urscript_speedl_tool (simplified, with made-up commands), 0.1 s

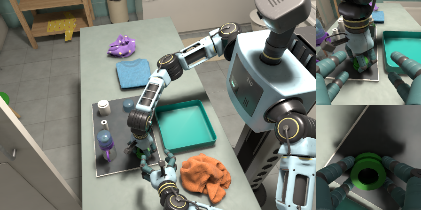R -79 907 510, -1 100 0, -80 -1 60, 37, tips 19 -27 130, 19 27 131, -19 27 131, -19 -28 131. L -20 783 408, -25 37 89, 96 1 27, 66, tips 19 41 131, 19 -41 131, -19 -41 131, -19 41 131. Base. Camera 937, -1 76 64, 100 2 0

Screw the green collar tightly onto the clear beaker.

right: speedl(in_tool([-0.007, 0.008, -0.114, 0.07, -0.09, -0.18]), a=5)
right: rq_move(204)
right: set_thumb([-0.008, -0.007, 0.009])
right: set_index([0.000, 0.000, 0.000])
right: set_middle([0.000, 0.005, 0.010])
right: set_ring([0.000, -0.010, 0.016])
left: speedl(in_tool([0.000, 0.000, 0.000, 0.00, 0.00, 0.00]), a=5)
left: rq_move(104)
left: set_thumb([0.000, 0.000, 0.000])
left: set_index([0.000, 0.000, 0.000])
left: set_middle([0.000, 0.000, 0.000])
left: set_ring([0.000, 0.000, 0.000])
set_base([0.000, 0.000, 0.00])
